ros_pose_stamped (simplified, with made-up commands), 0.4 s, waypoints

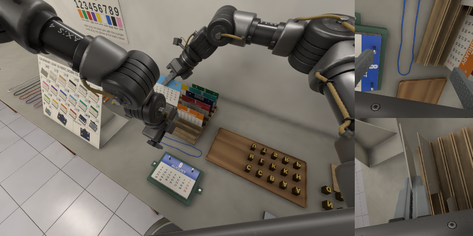R 632 -17 218, 12 63 -77, 73 -58 -36, 1. L 432 -9 153, 28 -22 -93, 75 -56 36, 110. Base. Head -6 50. Camera 127 -8 583, 64 -7 -76, -11 -99 0
right_pose: {position: {x: 0.6324, y: -0.0174, z: 0.2183}, orientation: {x: -0.870, y: -0.356, z: -0.187, w: 0.285}}
right_gripper: {position: 0.0010}
left_pose: {position: {x: 0.4322, y: -0.0089, z: 0.1526}, orientation: {x: 0.880, y: 0.439, z: 0.079, w: 0.166}}
left_gripper: {position: 0.1100}
base: {forward: 0.0000, left: 0.0000, turn_left: 0.000}
head: {pan: -0.110, tilt: 0.866}

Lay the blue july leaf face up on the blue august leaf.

right_pose: {position: {x: 0.6043, y: -0.0445, z: 0.2133}, orientation: {x: -0.857, y: -0.312, z: -0.127, w: 0.389}}
right_gripper: {position: 0.0001}
left_pose: {position: {x: 0.5228, y: -0.0088, z: 0.2026}, orientation: {x: 0.844, y: 0.416, z: 0.148, w: 0.306}}
base: {forward: -0.0004, left: 0.0000, turn_left: 0.001}
head: {pan: -0.111, tilt: 0.866}
